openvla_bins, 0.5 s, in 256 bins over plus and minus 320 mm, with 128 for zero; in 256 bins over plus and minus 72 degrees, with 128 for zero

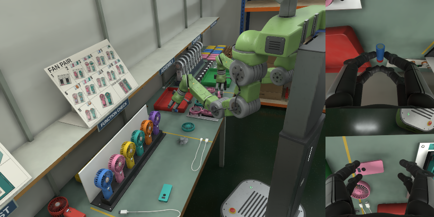R 437 -125 1791, 11 85 52, -42 52 -74, 90, tips 19 -53 147, 18 54 146, -18 53 146, -18 -53 147. L 64 -3 1616, -35 65 68, -48 50 -72, 13, tips 19 15 146, 18 -14 146, -18 -5 144, -18 7 144. Base. Camera 913, -10 -85 -51

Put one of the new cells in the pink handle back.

128 128 128 128 128 128 183 128 128 128 128 128 128 128 128 128 128 128 128 183 122 118 128 125 126 0 128 128 128 128 128 128 128 128 128 128 128 128 128 128 128
